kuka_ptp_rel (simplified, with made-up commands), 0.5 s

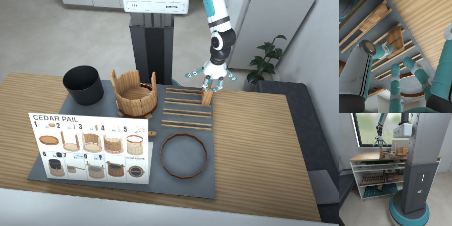R joints -35 45 95 0 40 38, 524 329 996, -1 0 -100, 100 -6 -1, 28, tips 0 -22 147, 113 -37 129, 13 18 147, -13 18 147, -112 -36 130. Torso joints 841. Base. Camera 1164 150 1704, -56 -1 -83, -3 100 2

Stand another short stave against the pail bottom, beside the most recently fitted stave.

PTP_REL {A1 0.02, A2 4.29, A3 -0.90, A4 -0.23, A5 -3.76, A6 0.13}
GRIP(7.9)
SET_thumb({thumb_x 0.0, thumb_y 10.0, thumb_z 0.1})
SET_middle({middle_x -5.7, middle_y -6.9, middle_z 0.2})
SET_ring({ring_x 4.0, ring_y -7.6, ring_z 0.2})
